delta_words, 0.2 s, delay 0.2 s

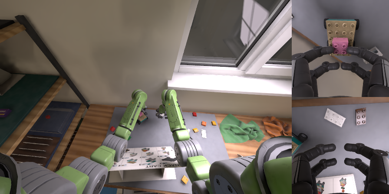R 138 765 407, 0 100 0, 99 0 -10, 16, tips 18 -16 131, 18 16 131, -18 16 131, -18 -16 131. L -59 776 455, -8 98 16, -80 4 -60, 25, tips 19 20 131, 18 -21 132, -18 -9 126, -18 9 126. Base. Camera 875, 0 79 61, 100 0 0

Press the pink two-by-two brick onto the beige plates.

R right 0t500500500i500500500m500500500r500500500 L down 7 tipaway 0 close 15t500491495i500513493m500500500r500500500 B500500500
